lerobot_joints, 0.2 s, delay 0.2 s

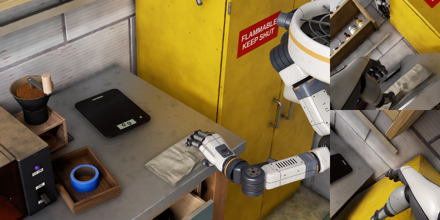R joints 123 2 -86 75 -95 93 -108, 462 79 357, 0 0 -100, 100 0 0, 96, tips 15 -12 123, 21 106 124, 4 106 125, -13 107 122, -28 104 102. L joints -47 8 65 106 129 -76 -95, 203 375 67, 70 -21 -68, -62 30 -73, 46, tips 15 -17 124, 21 -77 125, 4 -77 125, -13 -78 121, -28 -80 110. Torso joints 633. Camera -358 1417 1081, 44 -67 -59, -83 -56 1
{"right_j1.pos": 123.4, "right_j2.pos": 2.4, "right_j3.pos": -86.0, "right_j4.pos": 74.7, "right_j5.pos": -94.5, "right_j6.pos": 92.8, "right_j7.pos": -107.9, "right_grip.pos": 100, "right_thumb_x.pos": 14.9, "right_thumb_y.pos": -12.0, "right_thumb_z.pos": 123.1, "right_index_x.pos": 21.1, "right_index_y.pos": 105.6, "right_index_z.pos": 124.2, "right_middle_x.pos": 3.9, "right_middle_y.pos": 106.3, "right_middle_z.pos": 125.3, "right_ring_x.pos": -12.6, "right_ring_y.pos": 106.7, "right_ring_z.pos": 121.6, "right_little_x.pos": -28.2, "right_little_y.pos": 104.3, "right_little_z.pos": 102.2, "left_j1.pos": -47.2, "left_j2.pos": 7.7, "left_j3.pos": 64.8, "left_j4.pos": 106.4, "left_j5.pos": 129.0, "left_j6.pos": -75.5, "left_j7.pos": -95.1, "left_grip.pos": 47, "left_thumb_x.pos": 15.0, "left_thumb_y.pos": -16.8, "left_thumb_z.pos": 124.0, "left_index_x.pos": 21.1, "left_index_y.pos": -77.4, "left_index_z.pos": 125.4, "left_middle_x.pos": 4.2, "left_middle_y.pos": -77.3, "left_middle_z.pos": 125.3, "left_ring_x.pos": -12.8, "left_ring_y.pos": -77.9, "left_ring_z.pos": 121.5, "left_little_x.pos": -27.9, "left_little_y.pos": -79.6, "left_little_z.pos": 109.6, "t1.pos": 633.0}

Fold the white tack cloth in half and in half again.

{"right_j1.pos": 123.4, "right_j2.pos": 2.4, "right_j3.pos": -86.0, "right_j4.pos": 74.7, "right_j5.pos": -94.5, "right_j6.pos": 92.8, "right_j7.pos": -107.9, "right_grip.pos": 100, "right_thumb_x.pos": 14.9, "right_thumb_y.pos": -12.0, "right_thumb_z.pos": 123.1, "right_index_x.pos": 21.1, "right_index_y.pos": 105.6, "right_index_z.pos": 124.3, "right_middle_x.pos": 3.9, "right_middle_y.pos": 106.3, "right_middle_z.pos": 125.3, "right_ring_x.pos": -12.6, "right_ring_y.pos": 106.7, "right_ring_z.pos": 121.6, "right_little_x.pos": -28.2, "right_little_y.pos": 104.3, "right_little_z.pos": 102.2, "left_j1.pos": -48.5, "left_j2.pos": 21.0, "left_j3.pos": 64.5, "left_j4.pos": 104.4, "left_j5.pos": 126.0, "left_j6.pos": -81.5, "left_j7.pos": -94.0, "left_grip.pos": 48, "left_thumb_x.pos": 15.1, "left_thumb_y.pos": -16.3, "left_thumb_z.pos": 124.0, "left_index_x.pos": 21.1, "left_index_y.pos": -78.0, "left_index_z.pos": 125.3, "left_middle_x.pos": 4.2, "left_middle_y.pos": -77.5, "left_middle_z.pos": 125.3, "left_ring_x.pos": -12.8, "left_ring_y.pos": -78.7, "left_ring_z.pos": 121.5, "left_little_x.pos": -27.8, "left_little_y.pos": -79.9, "left_little_z.pos": 109.5, "t1.pos": 633.0}
